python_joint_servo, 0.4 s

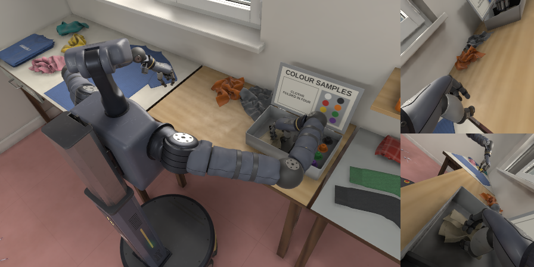R joints 61 61 -70 71 126 -75 -89, 523 -346 29, 1 15 -99, 4 99 15, 19, tips 15 29 125, 24 63 125, 6 63 125, -10 41 63, -21 39 59. L joints 58 72 -61 114 82 -54 -1, 499 272 102, 1 -1 -100, -76 65 -2, 9, tips 15 -30 124, 15 -64 125, 6 -44 74, -10 -40 66, -21 -39 59. Torso joints 601. Base. Camera -259 -649 1006, 47 47 -75, 61 -79 -11
right.servo_j([1.068, 1.066, -1.223, 1.237, 2.192, -1.315, -1.561])
right.gripper.move(0.019)
right.move_thumb(0.015, 0.029, 0.125)
right.move_index(0.024, 0.063, 0.125)
right.move_middle(0.006, 0.063, 0.125)
right.move_ring(-0.010, 0.041, 0.063)
right.move_little(-0.021, 0.039, 0.059)
left.servo_j([1.010, 1.262, -1.063, 1.994, 1.424, -0.947, -0.019])
left.gripper.move(0.009)
left.move_thumb(0.015, -0.030, 0.124)
left.move_index(0.015, -0.064, 0.125)
left.move_middle(0.006, -0.044, 0.074)
left.move_ring(-0.010, -0.040, 0.066)
left.move_little(-0.021, -0.039, 0.059)
torso.move(0.601)
base.move(0.000, 0.000, 0.000)

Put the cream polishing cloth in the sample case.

right.servo_j([1.083, 1.064, -1.236, 1.274, 2.147, -1.298, -1.511])
right.gripper.move(0.029)
right.move_thumb(0.015, 0.024, 0.124)
right.move_index(0.024, 0.069, 0.125)
right.move_middle(0.006, 0.070, 0.125)
right.move_ring(-0.010, 0.041, 0.066)
base.move(0.000, 0.000, -0.001)
